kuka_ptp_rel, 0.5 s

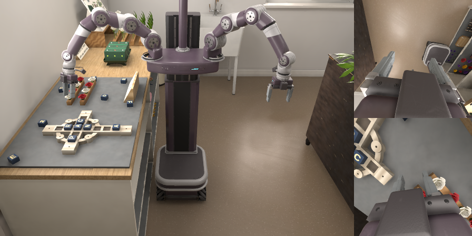R joints 70 48 12 81 25 29 -57, 277 -656 114, 26 -11 -96, -56 -83 -6, 50. L joints 43 40 13 83 0 44 -43, 398 502 160, 0 0 -100, 0 -100 0, 94. Torso joints 823. Base. Camera 1763 -27 932, -84 0 -55, -1 100 0

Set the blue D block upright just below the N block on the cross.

R: PTP_REL {A1 12.34, A2 6.23, A3 -3.63, A4 -7.86, A5 -9.78, A6 2.85, A7 19.36}
